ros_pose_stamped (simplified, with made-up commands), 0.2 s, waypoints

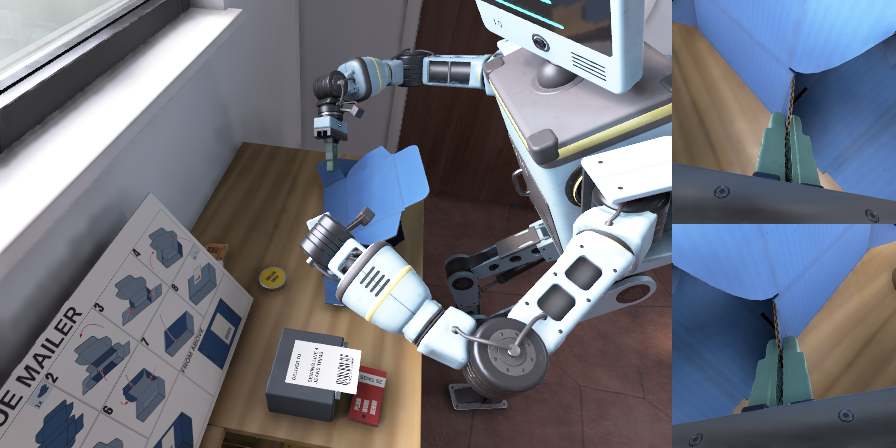R 553 -137 66, -5 66 -75, 43 69 58, 2. L 552 144 67, -5 -66 -75, -43 69 -58, 2. Base. Camera 569 749 719, -3 -72 -70, -100 0 4
right_pose: {position: {x: 0.5532, y: -0.1373, z: 0.0662}, orientation: {x: -0.198, y: -0.913, z: -0.342, w: 0.101}}
right_gripper: {position: 0.0021}
left_pose: {position: {x: 0.5517, y: 0.1437, z: 0.0666}, orientation: {x: 0.197, y: -0.915, z: 0.338, w: 0.102}}
left_gripper: {position: 0.0021}
base: {forward: 0.0000, left: 0.0000, turn_left: 0.000}

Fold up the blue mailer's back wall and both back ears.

right_pose: {position: {x: 0.5496, y: -0.1377, z: 0.0644}, orientation: {x: -0.185, y: -0.920, z: -0.339, w: 0.071}}
right_gripper: {position: 0.0004}
left_pose: {position: {x: 0.5483, y: 0.1446, z: 0.0655}, orientation: {x: 0.178, y: -0.921, z: 0.342, w: 0.065}}
left_gripper: {position: 0.0001}
base: {forward: 0.0002, left: 0.0000, turn_left: 0.000}
